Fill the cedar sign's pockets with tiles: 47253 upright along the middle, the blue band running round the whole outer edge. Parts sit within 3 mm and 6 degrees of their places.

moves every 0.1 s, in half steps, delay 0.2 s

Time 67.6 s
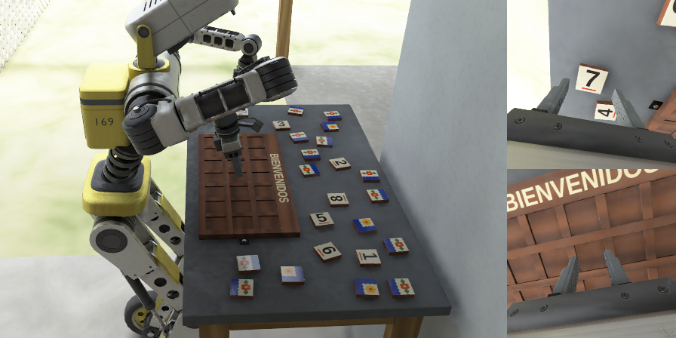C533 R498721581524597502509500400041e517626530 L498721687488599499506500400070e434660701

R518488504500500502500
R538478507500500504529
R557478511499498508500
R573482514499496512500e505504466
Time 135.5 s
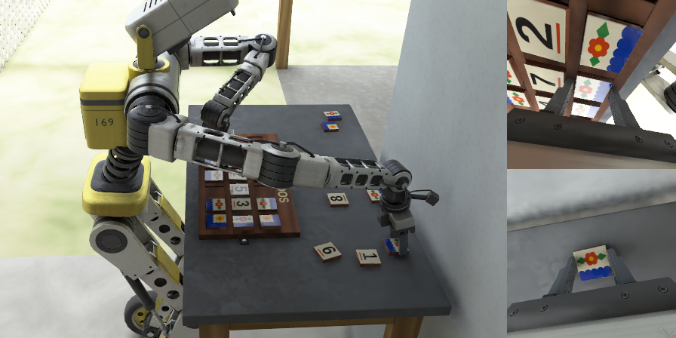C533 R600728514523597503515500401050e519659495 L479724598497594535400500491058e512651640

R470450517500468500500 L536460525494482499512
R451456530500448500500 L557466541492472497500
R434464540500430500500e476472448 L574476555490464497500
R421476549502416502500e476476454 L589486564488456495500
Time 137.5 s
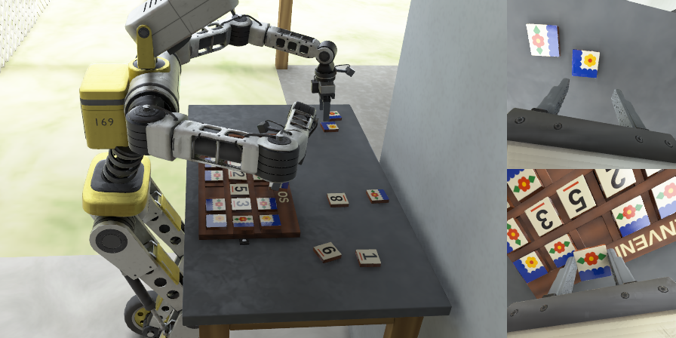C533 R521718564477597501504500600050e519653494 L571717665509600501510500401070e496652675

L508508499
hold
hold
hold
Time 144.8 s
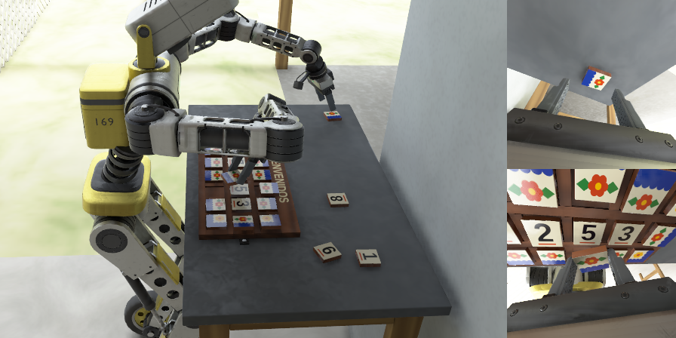C533 R491715563456589487529500404050e521649500 L576716684540591513469500595070e484651687

R468526501500526502500 L519518514501512494500
R488512501 L508510505
hold
R500500500
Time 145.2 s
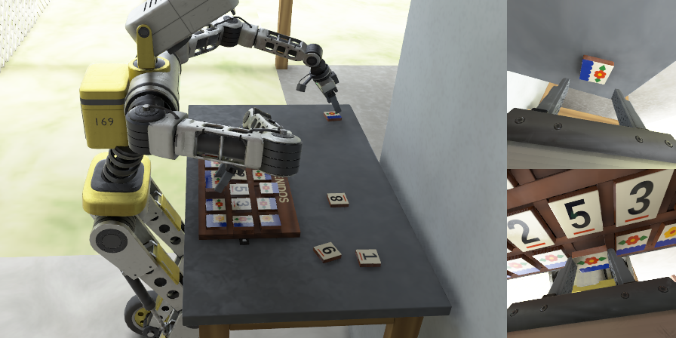C533 R484720563454589497507500400050e520653496 L580720687545589510478500598070e485654685

hold
R500506500 L498508502
R500518500 L494524503
R500524502500498500500 L494534503
R500522502 L496532502
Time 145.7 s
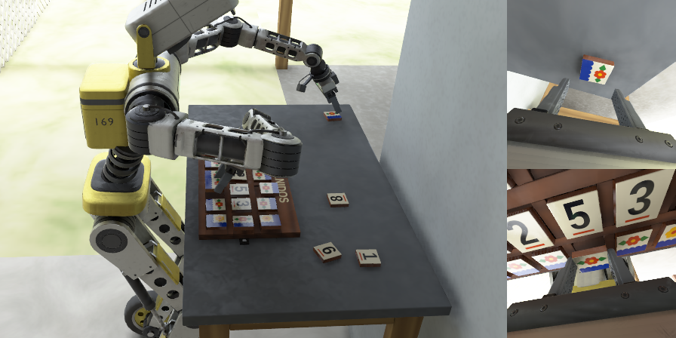C533 R484721563454589497507500400050e520654496 L580721687545589510478500598070e485655686

R500514500 L500524500
R500508500 L500516500
R500510500500500500510 L500508498502500500471
R500510500500500500508
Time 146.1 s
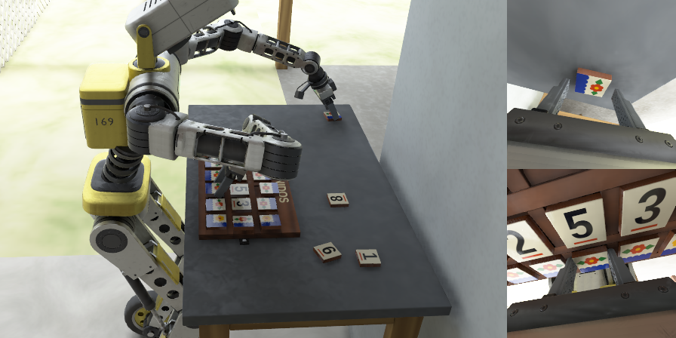C533 R484725563454589496508500400050e520655497 L579727687545589510478500598070e485658685

hold
L500500500
R500500496 L500492500
R500482496 L500476500
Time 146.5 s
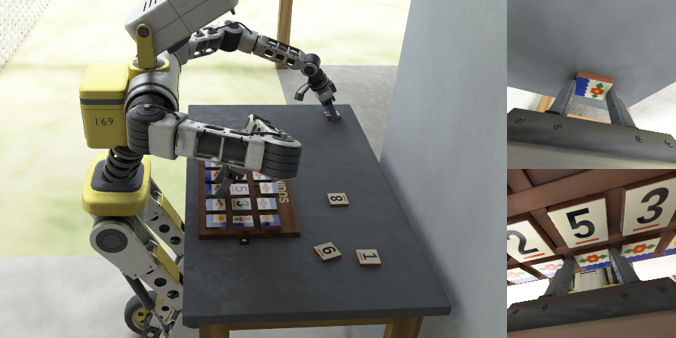C533 R484725564454588496508500400058e520655498 L579728687545589511478499598050e486658685

R505464490502500498500 L492458495500490500500
R512458481500500496500 L477450486500476500500
R523460470501500492512e487462463 L458452472500460500500
R534462457501500490500e480460450 L441460463500442500500e483464511
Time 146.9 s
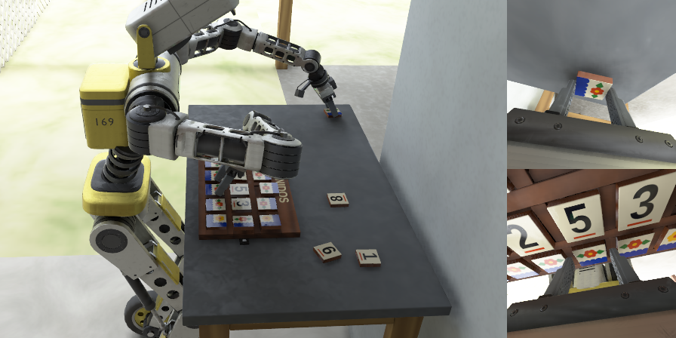C533 R485720562455589497508500400058e519652494 L578722687544589513473500596050e483654687

R541464443501500488500 L426470455500426500500
R546468436501500488500 L416482449500414500500
R550474432499500486500 L411494444498408500500
R550478430499500486500 L407498440498406500500
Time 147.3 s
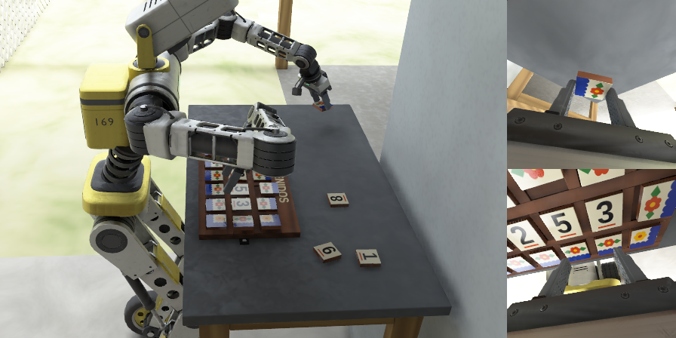C533 R492711551462592498508501400070e513644480 L564713678534588532431500573050e481648688

R550480428499500486500 L403502439500404502500e532498475
R551480426501498484500 L405502440500404504500e532496473
R549482426501498484500 L405502440500402502500
R548480428499500484500e444496451 L403500439500402502500e517508489
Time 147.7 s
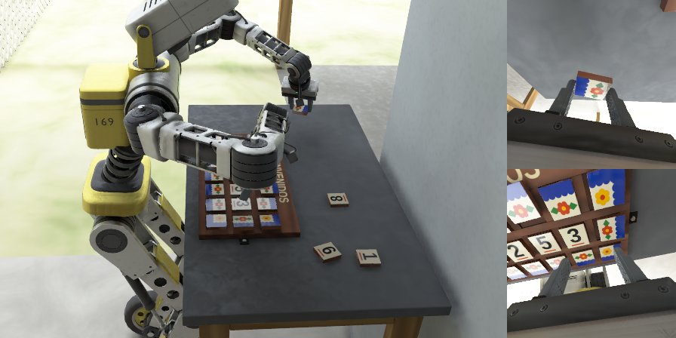C533 R504706536472596498508500400070e501642465 L543713665505589546400501510050e487648684

R548480428499500484500e446494457 L403500439498404502500e509496493
R547480426499500486500 L403502437498404502500e498498502
R545480426501500486500 L403504437498402502500e482508517
R544480428501500484500 L403506439498402502500e472512524
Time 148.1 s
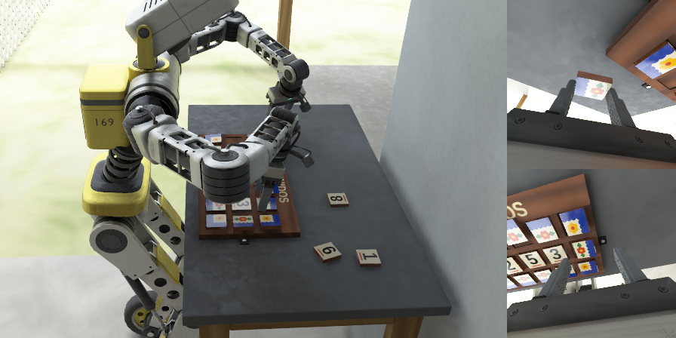C533 R514702519484599499508500400070e489642455 L522713652473589538420501440050e488648683

R542480431499500484500 L409510442498408502500
R535482439499500488500 L420518447498420502500
R528486452501500490500 L436524456498436502500
R519492466501500492500 L454528470498452502500
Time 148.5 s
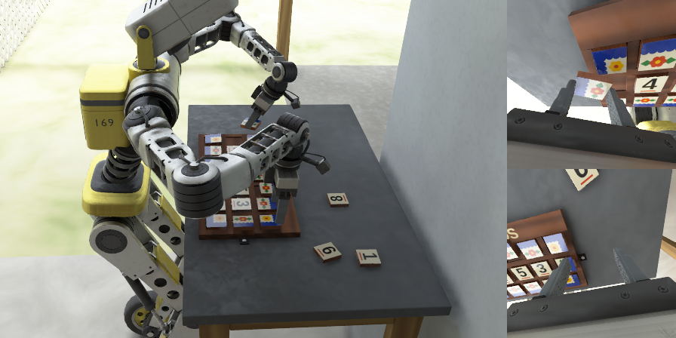C533 R524697503495600500508500400070e478645449 L502715639456589511477501403050e481651689

R512494479 L472524481498470502500
R507498491498500498500
R502500498 L498502498
L500500498500498500500
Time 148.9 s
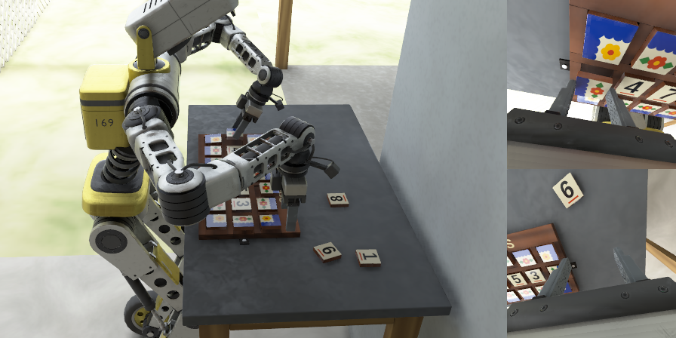C533 R528695497500600501508501400070e475646448 L493720634454589496508500400050e477654692

hold
hold
L502510500500502500500
L504518500
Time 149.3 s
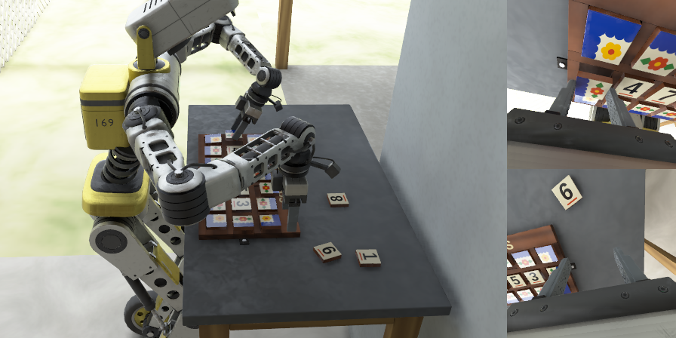C533 R528695496500600500509500400070e475646448 L493720633454589496509500400050e476654692

L502520498500502500500
L502518498
L500512500
L500506502500500500510
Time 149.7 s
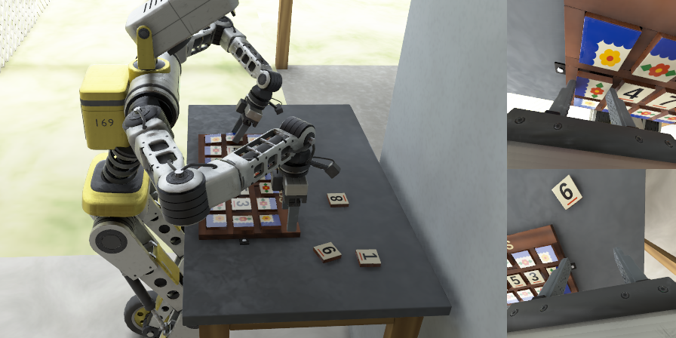C533 R528695497500600500509500400070e475646448 L493724633454589497508500400050e478656691

L500504502500500500508
hold
L500502500
L500498500
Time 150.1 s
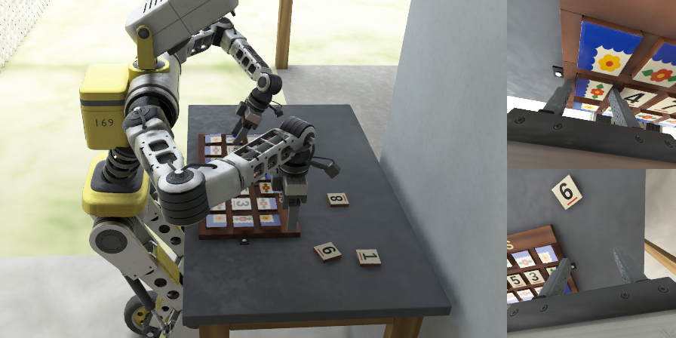C533 R528695497500600500509500400070e475646448 L493725633454589497508500400058e478656691

L500482500
L502464504500500498500
L512450519501500490500
L529442539502500480512
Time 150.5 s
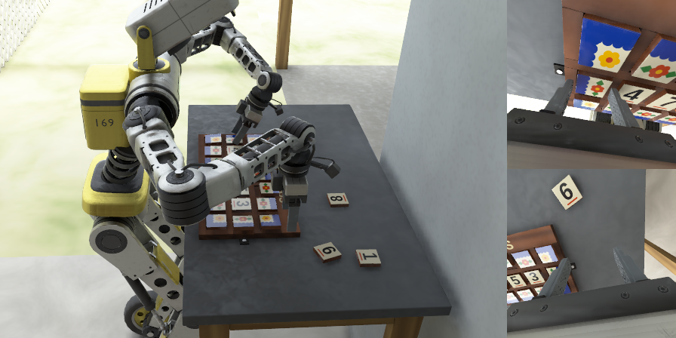C533 R528695497500600500509500400070e475646448 L494721634454589497508500400058e477654691

L545436562503500470500
L557434579503500462500
L561436584504500458500
L557442579503500460500
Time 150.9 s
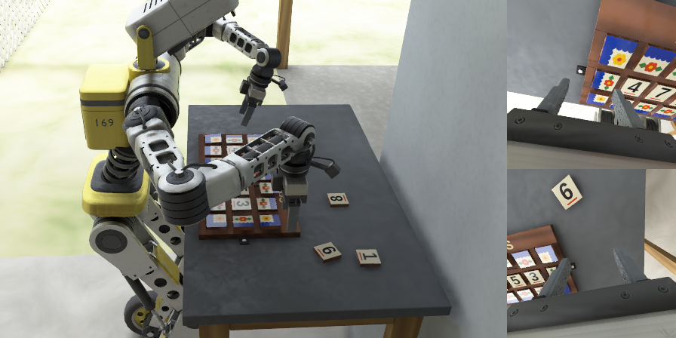C533 R528695497500600500509500400070e475646448 L503707646475597498508500400070e465649697

L545456562503500470500
L530470543502500480500
L516484521501500488500
hold
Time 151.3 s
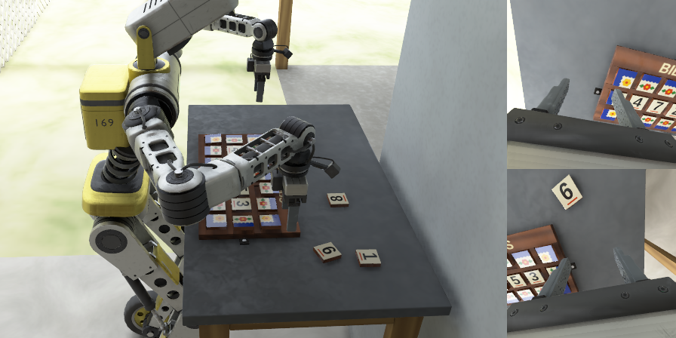C533 R528695497500600500509500400070e475646448 L513697660498600499508500400070e454649700

hold
hold
hold
R491508511500500502500 L487508489499500508500
R482516525499500506500 L472516475501500514491
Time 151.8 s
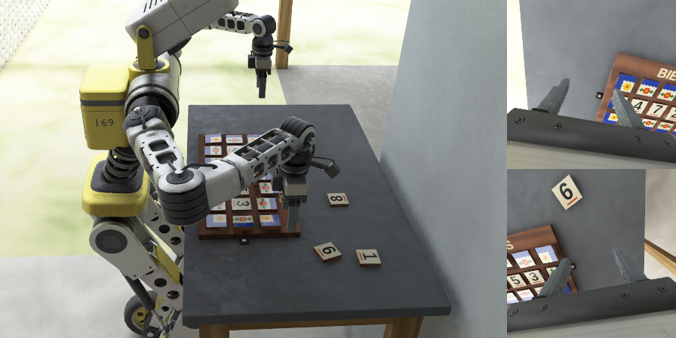C533 R528695497500600500509500400070e475646448 L514696661501600500508500400070e453649700

R471524538499500508500 L457524464500498520500
R462530547499500510500 L444530455498498526500
R455538556499500514500e533492515 L434536446497500532500e529498492
R450542564499500514500 L427540439497500536500
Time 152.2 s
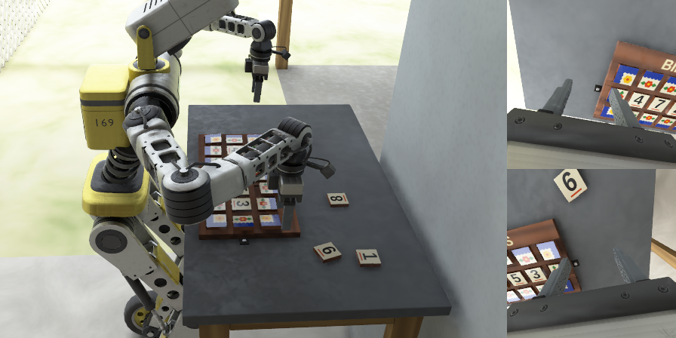C533 R523699503495600499509500400070e479646449 L506700655488599500509501400061e457649700

R446542568499500514500 L423540437497498538500
R446542566501498516500 L423540437497498538500
R453540558501498514500 L433534444495500534500
R462534549499500510500 L444530453496500528500
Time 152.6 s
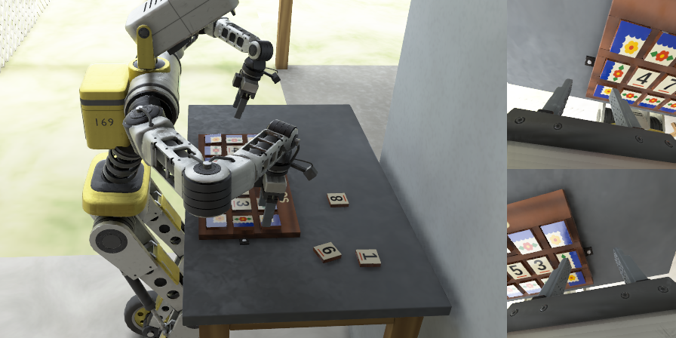C533 R511709517485599498509499400070e489645455 L490709642462592497509501400061e466651697

R471524536499500508500 L459524466498498520500
R480518524501500506500 L472516477499498514500
R491510513 L487508487
hold
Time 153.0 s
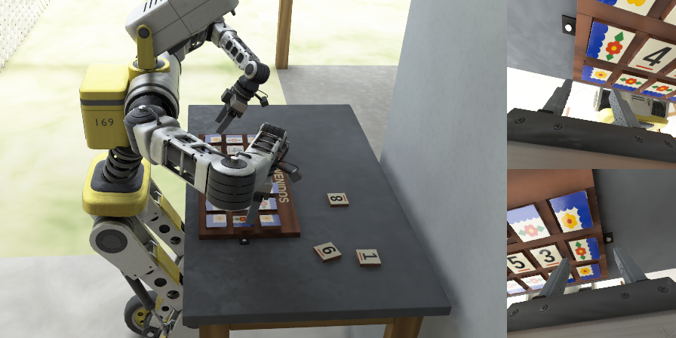C533 R504715527477597497509499400070e497647461 L479715632445583495510501400061e472655694

hold
L500500502
R500502500498500500500 L500502502
R498514502488500497500 L496516502501502492500
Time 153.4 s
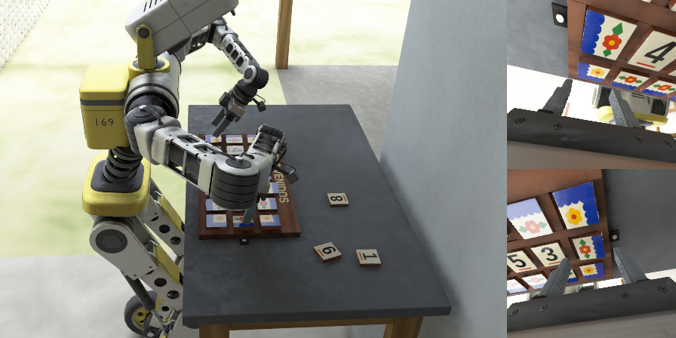C533 R503716528476597498509500400070e497648461 L477716631444582495510501400061e472655694

R496528504480502496500e539498540 L492530503501502486500
R498532502484502497500e531500533 L496532504501502490500
R500528500 L500528502
R500518498500500500500 L502518500
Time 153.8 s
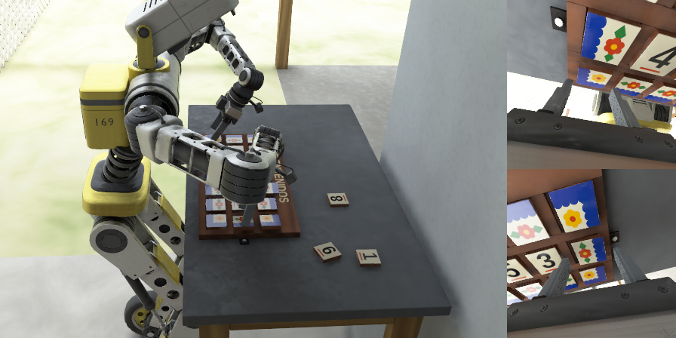C533 R502721528478597488508489401070e503647467 L476721632449586496509501400061e470656695

R500510498 L502510500
L500506500
R500502500
hold
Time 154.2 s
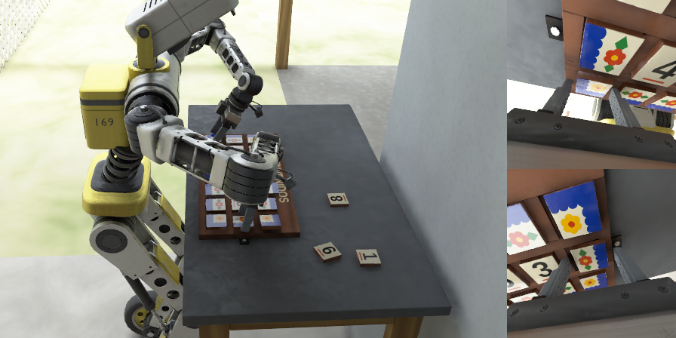C533 R502724528478597488508489401070e503649467 L477724632449586496508501400061e470657695

R500500500500500500471 L500500500500500500480
hold
hold
hold
